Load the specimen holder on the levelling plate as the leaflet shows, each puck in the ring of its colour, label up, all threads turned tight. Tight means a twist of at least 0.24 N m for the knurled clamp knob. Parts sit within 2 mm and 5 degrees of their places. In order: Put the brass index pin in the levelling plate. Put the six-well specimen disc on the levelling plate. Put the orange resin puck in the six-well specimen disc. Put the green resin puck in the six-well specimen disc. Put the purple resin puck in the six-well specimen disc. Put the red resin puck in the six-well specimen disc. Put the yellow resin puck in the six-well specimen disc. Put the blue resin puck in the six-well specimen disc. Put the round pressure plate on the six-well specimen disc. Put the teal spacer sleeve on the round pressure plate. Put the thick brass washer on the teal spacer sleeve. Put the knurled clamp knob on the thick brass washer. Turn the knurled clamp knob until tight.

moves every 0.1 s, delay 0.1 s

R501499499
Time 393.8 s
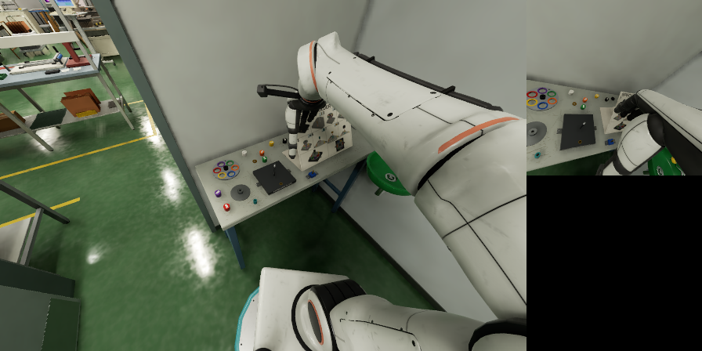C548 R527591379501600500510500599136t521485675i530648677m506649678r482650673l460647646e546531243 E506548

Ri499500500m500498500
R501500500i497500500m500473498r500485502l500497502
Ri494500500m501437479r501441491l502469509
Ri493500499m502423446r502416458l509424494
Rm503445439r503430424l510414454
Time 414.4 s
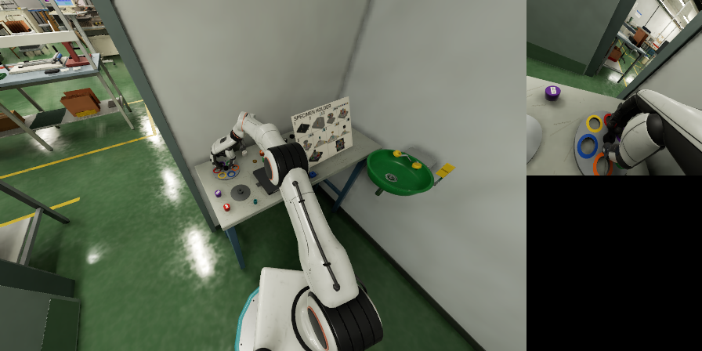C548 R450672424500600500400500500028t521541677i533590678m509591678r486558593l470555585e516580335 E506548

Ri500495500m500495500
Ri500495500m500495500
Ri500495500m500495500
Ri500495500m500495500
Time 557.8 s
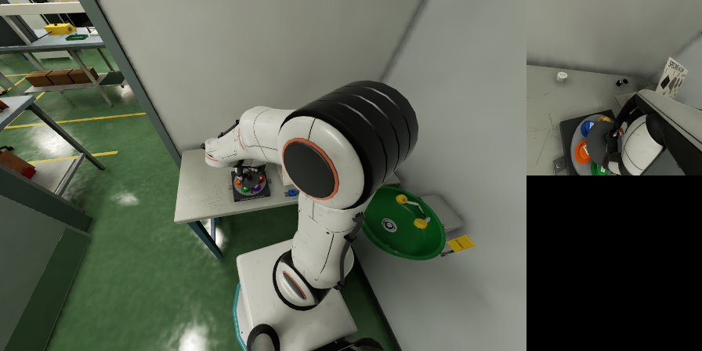C552 R486658378500600500563500577012t524542655i525588657m509564590r485561580l468559573e520530286 E484552

Rm500500508r501495507l501498507
Rm500500508r501496506
Rm500499507r501498505
Rm500499505r500500503l501500502
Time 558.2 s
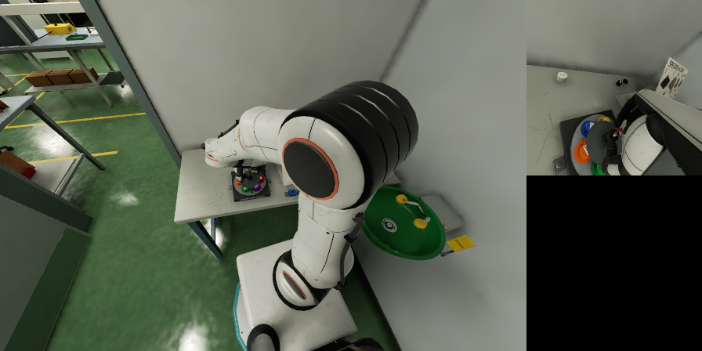C552 R486658378500600500563500577020t523538655i524595657m509563601r486556589l469556580e520530286 E484552

Rm500500503r500500502l501500502
Rr500500502l501500502
R501496499m500500501r500501502l500500502
R501489499l500499502
R501483500r499501501
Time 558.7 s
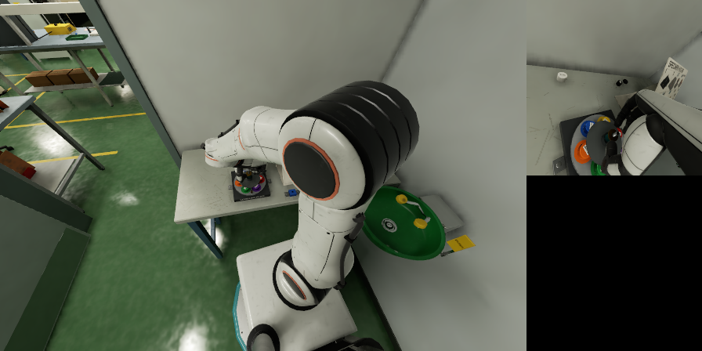C552 R486657378500600500563500577020t524538655i524596657m509562605r486556592l470556583e521529285 E484552

R501483500
R501487499r500500501
hold
R500498500
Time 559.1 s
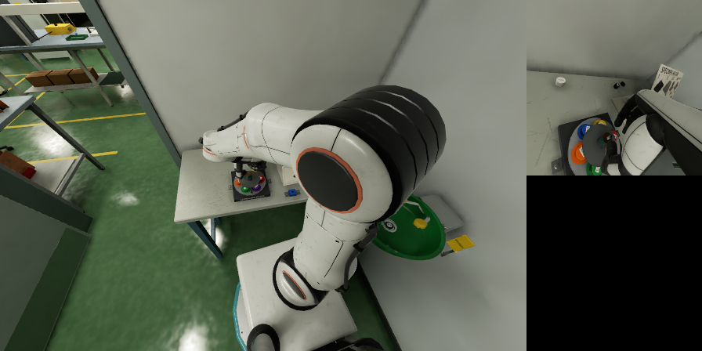C552 R486651377500600500563500577019t524538655i524596657m509562605r486557593l469556584e524529282 E484552

hold
hold
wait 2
R501500501
hold
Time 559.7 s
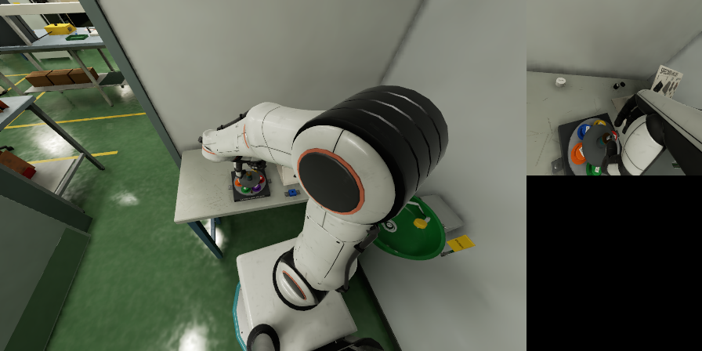C552 R486650378500600500563500577019t524538655i524596657m509562605r486557594l469555584e524529282 E484552

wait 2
Ri500500501
Rt501495507i498508509
Rt500479519i496526520
Rt501464521i498543518
Rt499461513i500537509
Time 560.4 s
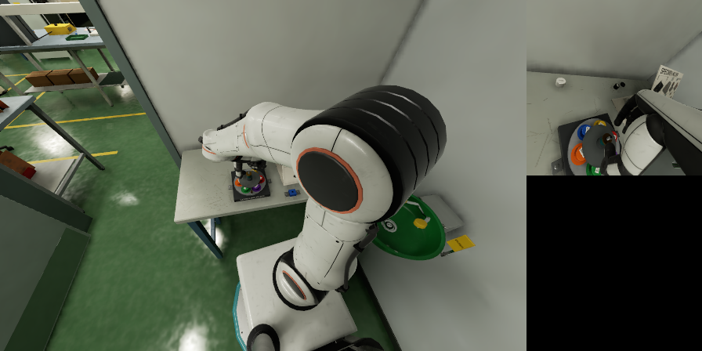C552 R486650378500600500563500577032t524531664i521607669m509562605r486557594l469555584e523529282 E484552

Rt498467502i502524499
hold
Rt498491498i500504499
hold
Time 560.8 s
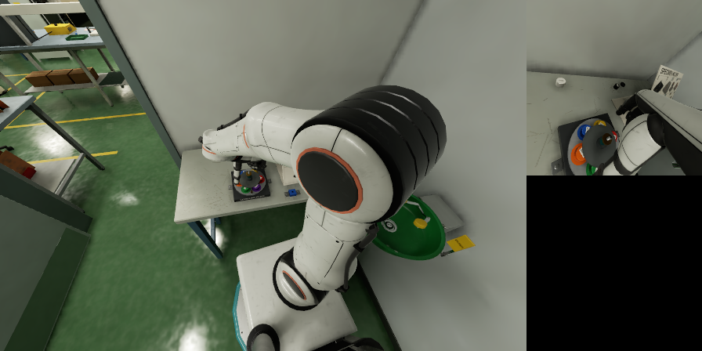C552 R486650378500600500563500577098t522485676i522647676m509562605r486557594l469555584e523529282 E484552

hold
hold
R503500509500501500500t500504501i500497501
R506501521499501499500t500509502i500491502
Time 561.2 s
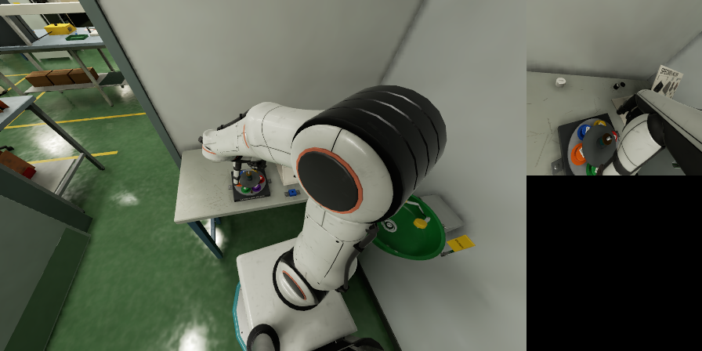C552 R486650378500600500563500577100t521484675i522648676m509562605r486557594l469555584e523529282 E484552

R510503534499502498500t500512501i500489501
R512503544499502498500t500513500i500489500
R513503550499502498500t500511500i500489500
R514503552499503498500t500511500i500487500
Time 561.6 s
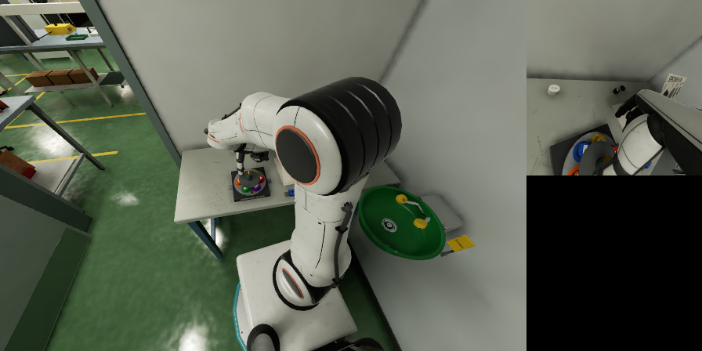C552 R490652392502600498565500576080t522497677i522636678m509562605r486557594l469555584e518531292 E484552

R514503552499503498500t500513500i500487500
R514503552500503498500t500512500i500488500
R516503551500503498500t500511500i500488500
R519503549500502498500t500510500i500488500
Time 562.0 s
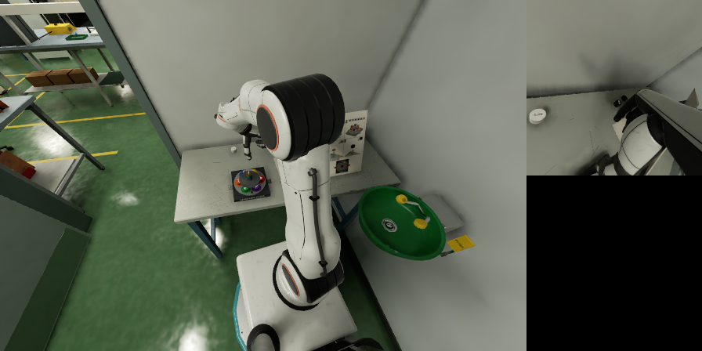C552 R496653414505600494569501573057t522512677i522620678m509562605r486557594l469555584e513537309 E484552

R530503541500502498500t500510500i500488500
R541503532500503497500t500509500i500488500
R547503526500503498500t500509500i500495500
R549503523499502498500t500503500i499500500
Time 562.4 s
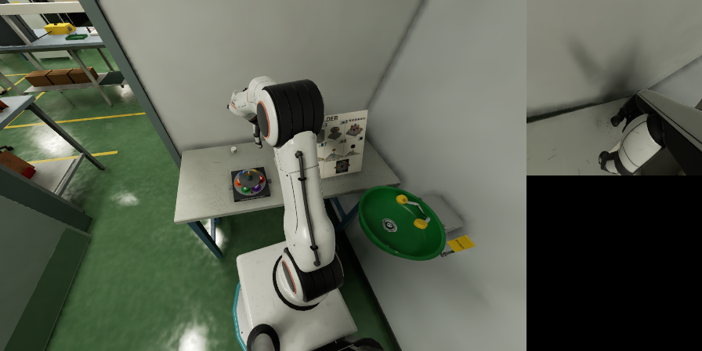C552 R509655432508599490572501570037t522524677i522604678m509562605r486557594l469555584e513545323 E484552

R550502523499502498500t500503499i500495499m500500499r500500499
R549503523499503497500t500501500i500498500m499500500r500501500
R548503522499503497500i500499500m499500500
R546504520500502498500t500507499i500495499m500500499r500500498l501500499
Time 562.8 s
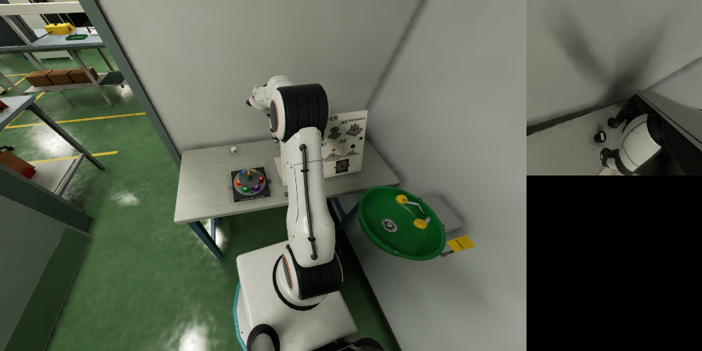C552 R530657443510599487574501567030t522529676i522600678m509562605r486557593l469555584e519550332 E484552

R538509516500502498500t500502500i500499500m500500501r499500500l501500500
R527514512t500503500i500498500m501500500
R514515506t500506499i500493499m500500498r500500498l500500498
R504512501501500499500t500501500i500499500m500501500r500500501l500500501
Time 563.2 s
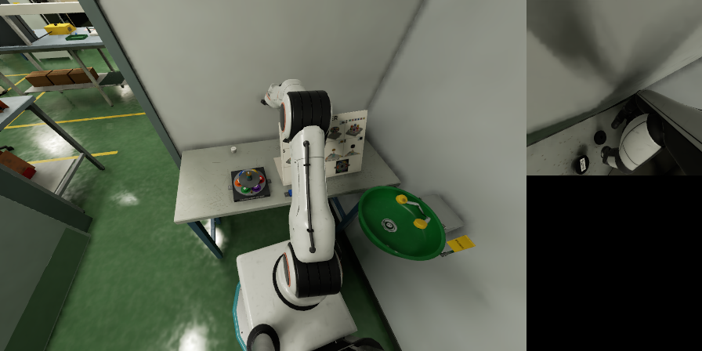C552 R547661450512598484576501565026t522533676i522599678m509561605r486557593l470555584e524557339 E484552

R500506499t499499500i499502500r500500501l500500501
R499502499i499505501m500500502
Rt500498501
Rm500500501
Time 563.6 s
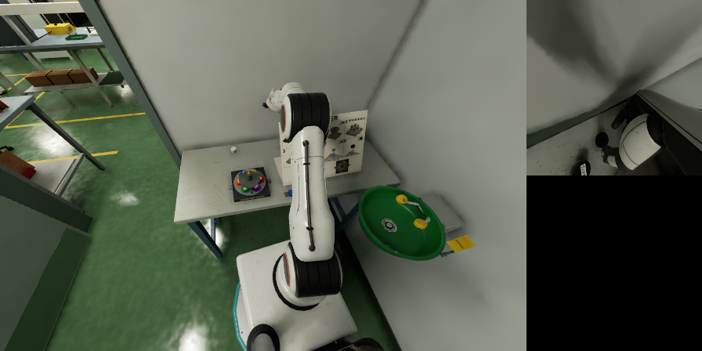C552 R548665451513598485576500565026t521534676i521600678m509562605r486557594l469555585e525559340 E484552

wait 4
R500499498
hold
hold
hold
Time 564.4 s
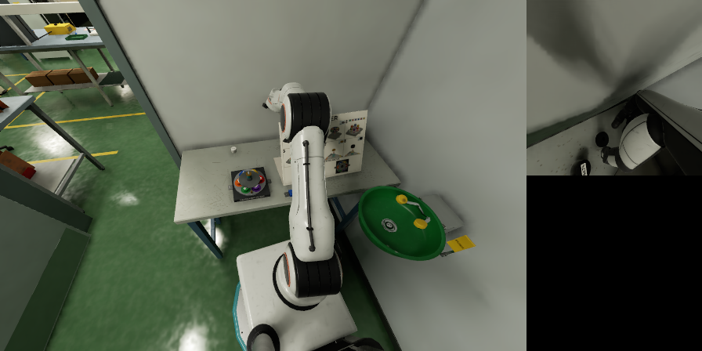C552 R548665450513598485576500565027t521533677i521600678m509562606r486557594l469555585e524558340 E484552

R500504499
R500510499
R500513498
R500512498
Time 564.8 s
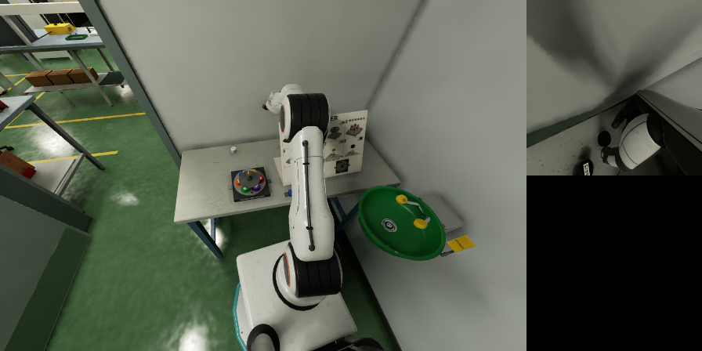C552 R548668450513598485576500565027t521533677i521600678m509562606r486557594l469555585e524559341 E484552

R500509499
R500507500
R500503499
hold
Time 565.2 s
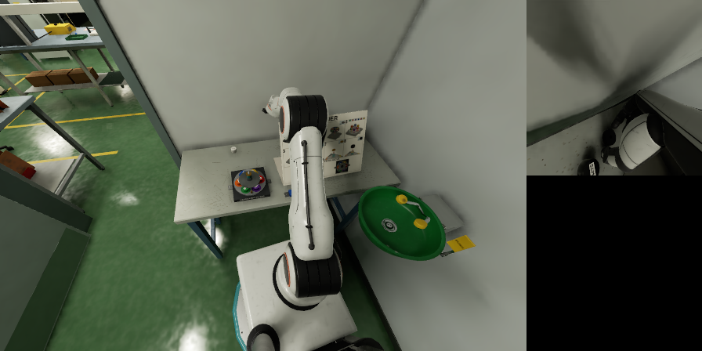C552 R548672450513598485576500565027t521533677i521600678m509562606r486557594l469555585e524561342 E484552

R500499499
hold
Rt500504500i500497500
Rt500507500i500495500
Ri500494500
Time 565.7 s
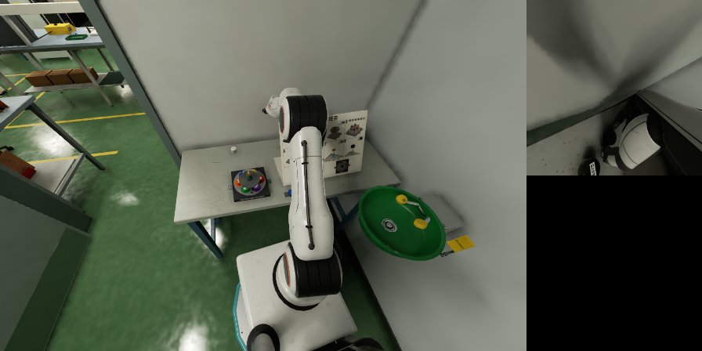C552 R548673450513598485576500565022t521536677i522598678m509562606r486557594l469555585e524561342 E484552

Rt500505500i500494500
Rt500505500i500494500
R500499499t500505500i500494500
Rt500501500i500497500
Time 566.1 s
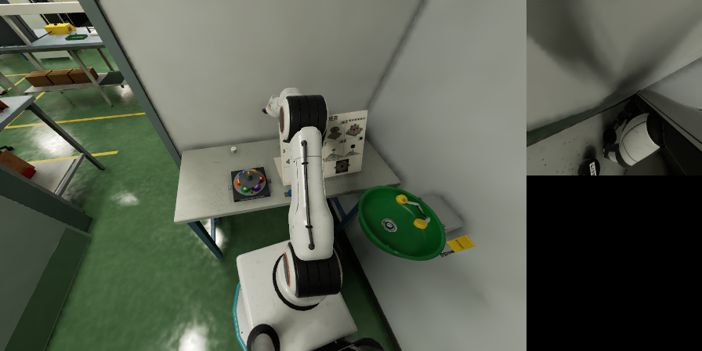C552 R548672450513598485576500565015t522541677i522593679m509562606r486557594l469555585e524561342 E484552

Rt500505498i500493498m500500499r500500499l501500499
Rt501511496i502488496m500500495r500500496l501501496
Rt501516495i502485495
Ri502486496m500500495r500500496l501501496
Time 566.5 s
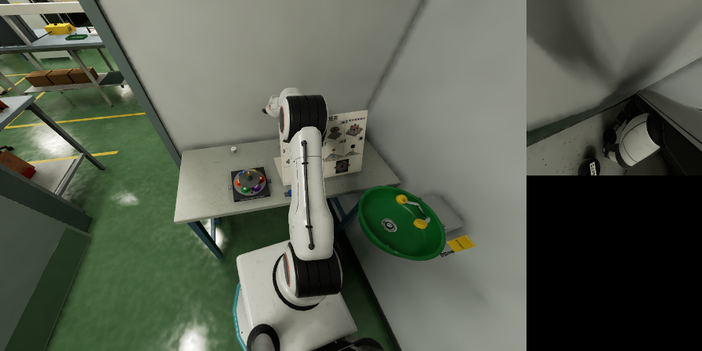C552 R548673450513598485576500565013t522542676i522591678m509562603r486557591l470556582e524561342 E484552

Rm500500495r500500496l501501496
Rt500510498i501491498r500500496
Rt500506499i501494499m500500496r500501496l500501497
Rm500500496r500501496l500501497
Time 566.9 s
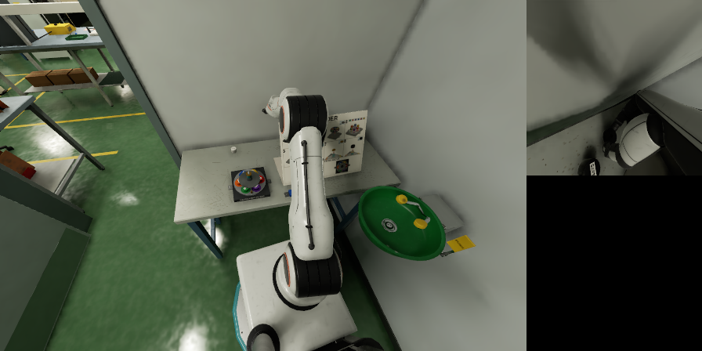C552 R548673450513598485576500565013t522543676i522591678m509562597r486557586l470557578e524561342 E484552

Rm500500496r500501496l500501497
Rm500500496r500501497l500501497
hold
Rm500501498r499502498
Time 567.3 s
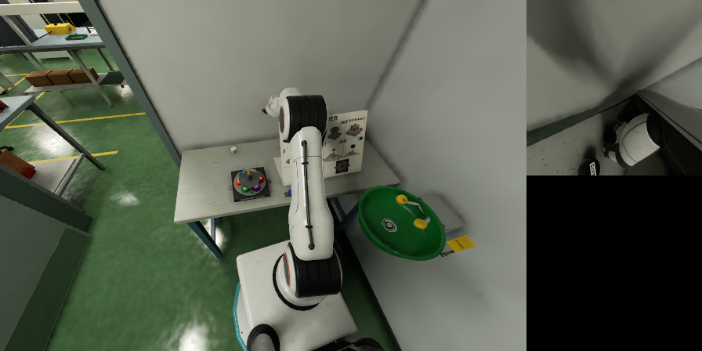C552 R548673450513598485576500565013t522542676i522592678m509562592r486558582l469559574e524561342 E484552

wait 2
R500498499
R500497499
R500496499
R500496499m500501499r500501499l500500499
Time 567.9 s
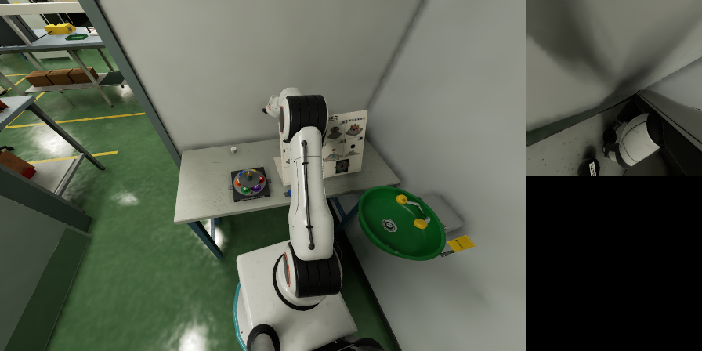C552 R548672450513598485576500565014t522542676i522592678m509563591r485560581l469559573e524561342 E484552

R500496499
R500496499
hold
R500498499
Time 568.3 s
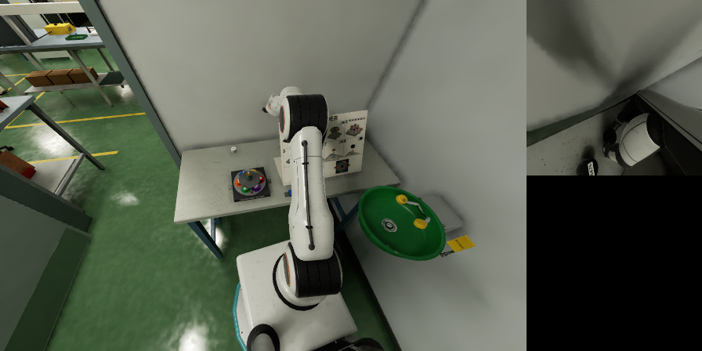C552 R548671450513598485576500565014t522542676i522592678m509564590r486560580l469559573e524560342 E484552

hold
hold
R500488499
R496478497
R483471491500499500500t500508498i501492498r500501499
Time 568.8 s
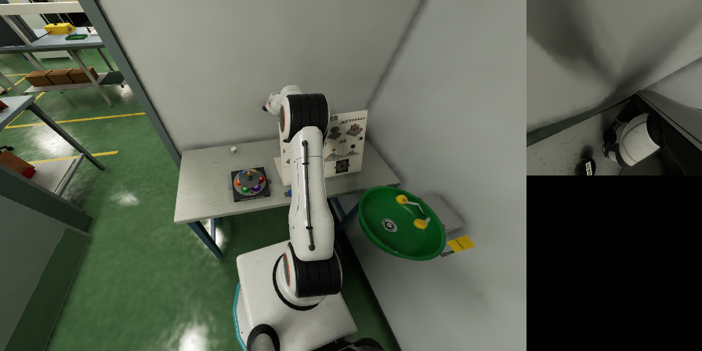C552 R547667450513598485576500565014t522542676i522592678m509564590r486560580l469559572e524559341 E484552

R468473484499497500500t500507499
R457478480500496500500
R452485477500497500500t500509498i501490497
R450489476499496500500t500511497i501489497
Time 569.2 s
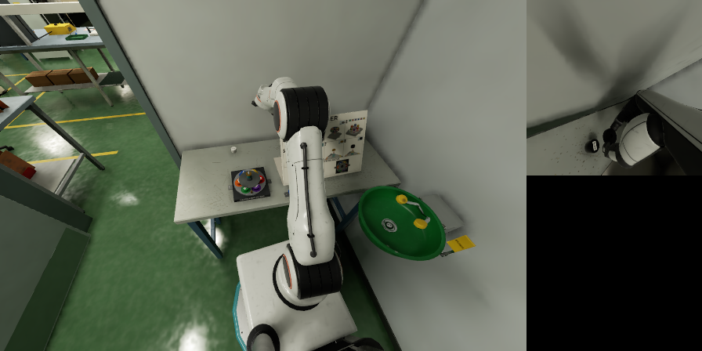C552 R533657443513598486573500568014t522542677i522591678m509564590r486561580l468559572e520552334 E484552

R451490476499496500500t500513496i502487496m500500499
R453491474499496500500t500514496i502486496
R454491470499496500500t500516496i502484496
R458490465499496501500
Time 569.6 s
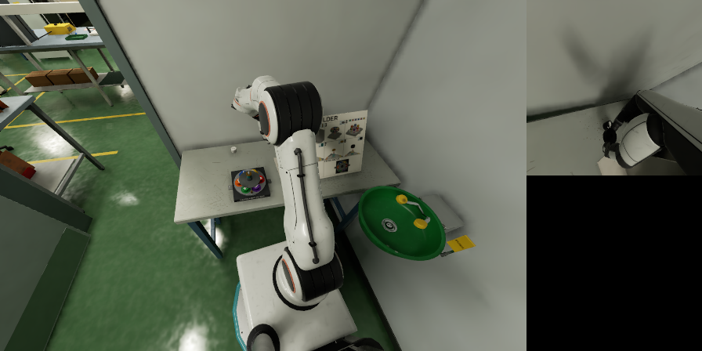C552 R511653433515598487569499572013t522543676i521591678m509564589r486561580l469559572e513547325 E484552

R464489460499496501500
R472489454499496501500i503484495
R479490450499496501500
R484491448498496501500
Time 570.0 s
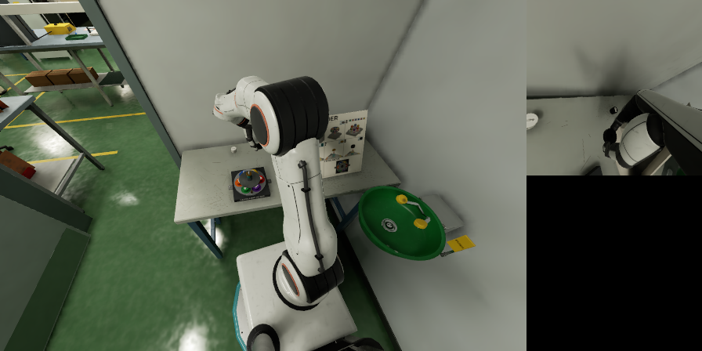C552 R496649415516598489564499577013t521543676i522591678m510564589r486561580l469559572e511540313 E484552

R486491447498496500500
R487491448499497500500
R488491449498497500500
R490493455498497500500
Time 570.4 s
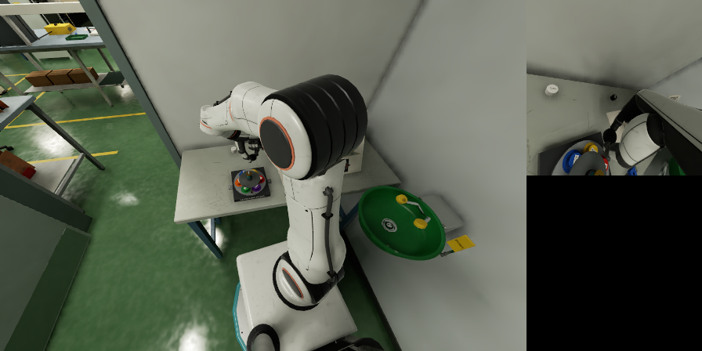C552 R489645392517598490560498580013t521543677i522591678m509564589r486561580l469559572e515532297 E484552

R492496463498498501500
R495500474498498501500
R497502485
R499502494
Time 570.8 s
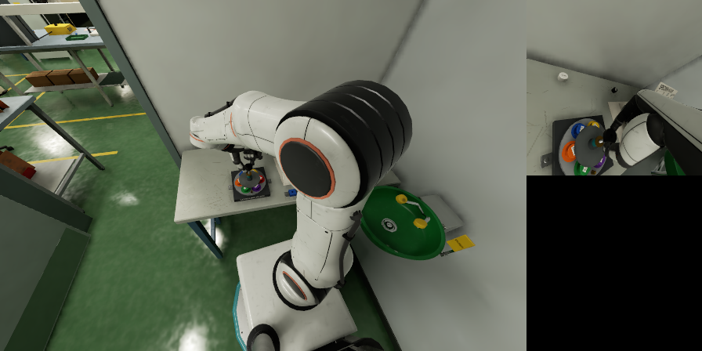C552 R486644378517598490556499583013t521543677i522591678m509564589r486561580l469559572e520530286 E484552

Rt501513496i502487496
Rt500508498i500492498
R501500499t500506498i500493498
hold
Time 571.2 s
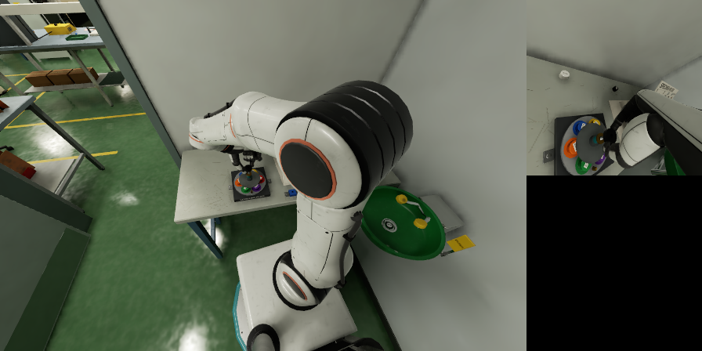C552 R485644377516598489556500583014t521543676i521591678m510564589r486561580l469559572e520530286 E484552

hold
R501499500
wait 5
R501500500
hold
hold
hold
R502502500
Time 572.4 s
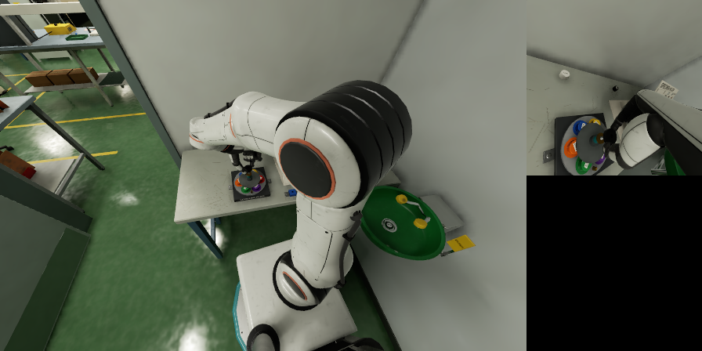C552 R486644377516598489557500582014t521542676i521591678m510564589r486561580l469559572e520530286 E484552

R502504501
R501504501
R501503500
R501503499
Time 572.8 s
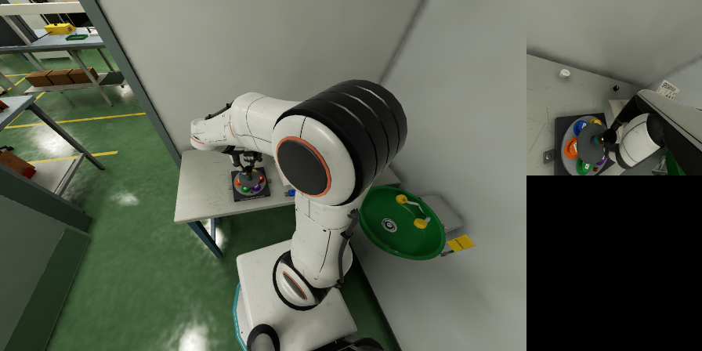C552 R486646378516598488556500583014t521542676i521591678m510564589r486561580l469559572e519530287 E484552

R501502499
hold
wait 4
R501501500
R501503500
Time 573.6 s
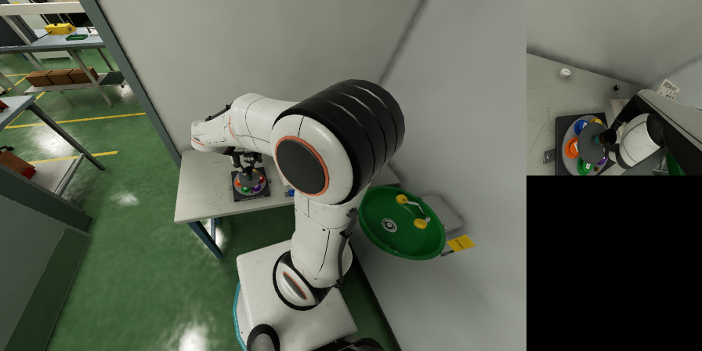C552 R486647378516598489556500583014t521542676i521591678m510564589r486561580l469559572e519530287 E484552

R501504500
R501503499
R501503499
R501503500
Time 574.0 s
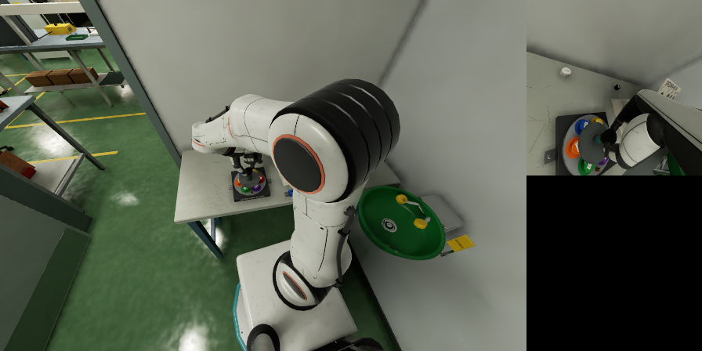C552 R486649378516598488557500582014t521542676i521591678m510564589r486561580l469559572e518530288 E484552

R501503500
Rt500509498
R501499500t500510498i501492498
Rt501512498i502490498
R501500500
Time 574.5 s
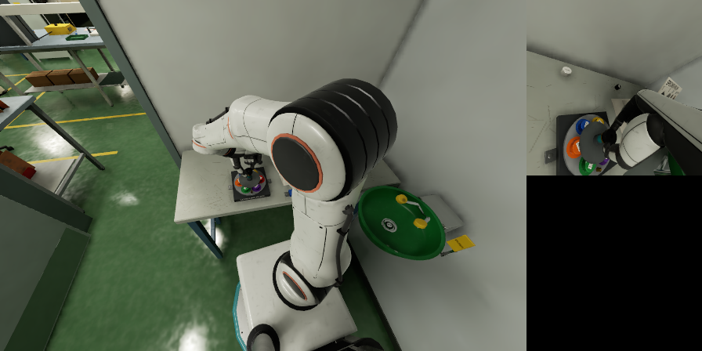C552 R486650378516598489556500583014t521542676i521591678m510564589r486561580l469559572e518530288 E484552

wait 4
Rt500505499i500495499
Rt500499500i500501500
hold
Rt500499500i500502500
Rt500498500i500502500
Rt500497500i500503500
Rt500492500i500507500m500498507r500500504l500499502
Rm500499508r500499506l501497508
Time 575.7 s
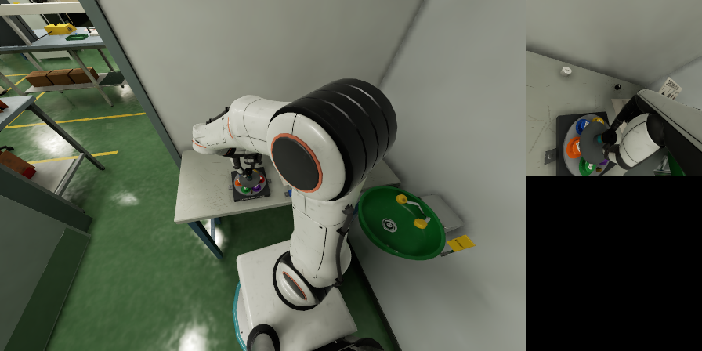C552 R486650378516598489556500583019t521539677i522594678m509564589r486561580l469559572e518530288 E484552

Rt500496500m499499508r500495507l501498505
Rm499500509r500497508l502497505
Rr500500505l501498504
Rm500499505r500501505
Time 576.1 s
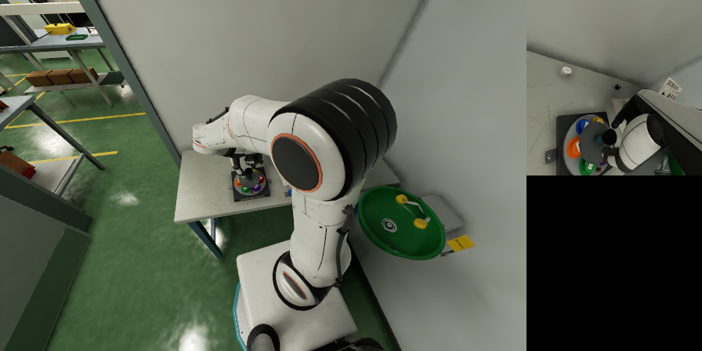C552 R486650378516598489556500583027t521532677i522600678m509562599r486557588l469556579e518530288 E484552

R501499499502500502500m500500503r500500503l501500503
R501499498504500505500
R502499497505500506500r500499502l500501502
R502500497505500507500m500500501
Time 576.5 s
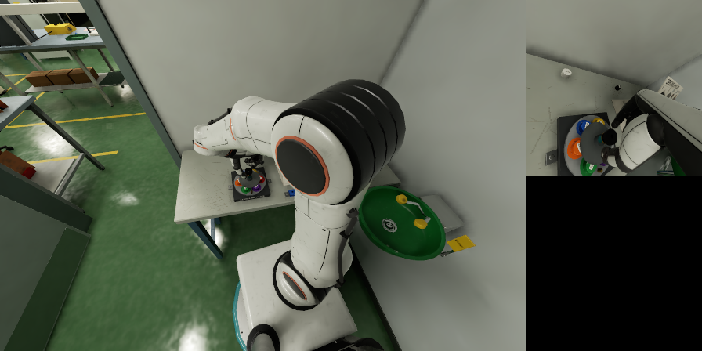C552 R486650378513599491556500583027t521532677i522600678m509562604r486558593l470555583e519530287 E484552

R502500497505500508500
R502500497505500507500
R501499496503500505500
R499499494
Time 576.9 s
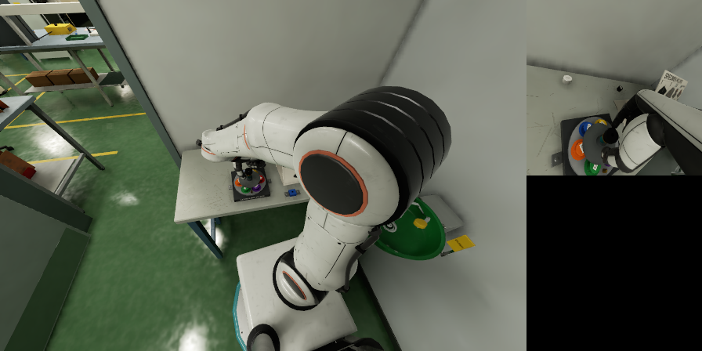C552 R485650377502600500556499583027t521532677i522600678m509561605r486557594l469555584e525529280 E484552

R500499489
R503499485
R504500481500500500500i499497500
R500500480i499495499
